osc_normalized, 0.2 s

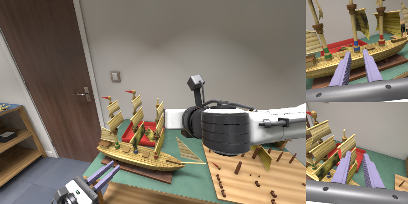R 526 -144 410, 92 0 -40, -3 -100 -6, 29. L 546 106 145, 75 -66 -9, -66 -75 0, 30. Base. Camera 161 -14 623, 91 -14 -40, -15 -99 0

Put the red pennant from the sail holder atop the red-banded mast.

[0.091, -0.200, -0.213, 0.010, 0.083, 0.033, 0.54, 0.000, 0.000, 0.000, 0.000, 0.000, 0.000, 0.54, 0.000, 0.000, 0.000]
